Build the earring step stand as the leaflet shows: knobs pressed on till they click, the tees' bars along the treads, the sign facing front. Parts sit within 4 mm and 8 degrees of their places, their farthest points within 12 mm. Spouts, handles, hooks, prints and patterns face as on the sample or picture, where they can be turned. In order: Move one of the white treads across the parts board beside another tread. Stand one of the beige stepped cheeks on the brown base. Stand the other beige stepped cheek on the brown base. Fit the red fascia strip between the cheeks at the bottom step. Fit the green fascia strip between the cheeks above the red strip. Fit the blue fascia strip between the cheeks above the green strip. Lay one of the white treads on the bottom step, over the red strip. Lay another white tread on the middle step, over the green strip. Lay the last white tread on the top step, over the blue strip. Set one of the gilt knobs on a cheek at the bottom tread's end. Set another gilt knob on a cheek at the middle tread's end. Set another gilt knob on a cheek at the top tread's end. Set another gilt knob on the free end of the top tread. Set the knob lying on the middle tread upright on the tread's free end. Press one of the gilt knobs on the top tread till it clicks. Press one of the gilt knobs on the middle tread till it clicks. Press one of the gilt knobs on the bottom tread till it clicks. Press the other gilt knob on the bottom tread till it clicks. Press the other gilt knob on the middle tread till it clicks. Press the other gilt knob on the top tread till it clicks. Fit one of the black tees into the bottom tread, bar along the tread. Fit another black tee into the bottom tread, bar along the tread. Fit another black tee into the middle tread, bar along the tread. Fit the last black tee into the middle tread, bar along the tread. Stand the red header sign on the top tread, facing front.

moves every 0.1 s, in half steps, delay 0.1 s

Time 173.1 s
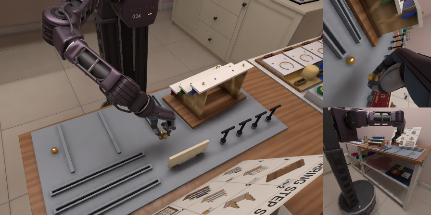C546 R513630355522590463586500550005t513526604i513551606m505537560r492534554l482533548e436573398

R521408544500496500500t501508498r500500498l500500498
R526416555500496500500i501492498m500500497r500500498l500500498e492440508
R534426568500496500500
R540438577500496500500
R541452580500496500500m500500498r500501498l500501499
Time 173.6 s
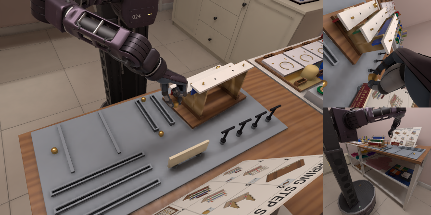C546 R520608369523590464585500553005t513526604i513551606m506537556r492534551l482533546e433558399

R542460586500494500500
R545472590e525456508
R545488588502494500500e531458509
R538516577502494500500
R529540559500496500500
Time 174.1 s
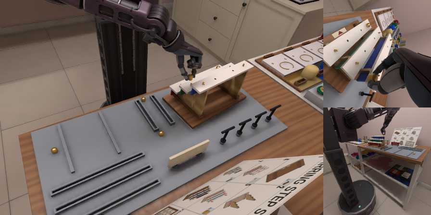C546 R531601391525590465582500557005t513526604i513551606m506537555r492534549l482534545e438546402

R517546535500496500500
R506538515
R501524506
hold
hold
